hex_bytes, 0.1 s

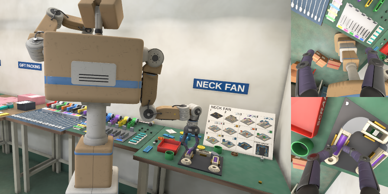R 296 497 1098, 0 100 0, 100 0 1, 12, tips 0 -14 146, 0 15 147. L -396 100 1362, 0 100 0, 99 0 12, 126, tips 0 75 146, 0 -74 147. Base. Camera 558, 1 18 98, 100 -7 0

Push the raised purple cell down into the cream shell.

8018007F780280059DF9A8008148008007EF800800800800800800800000800800800800800800800800800
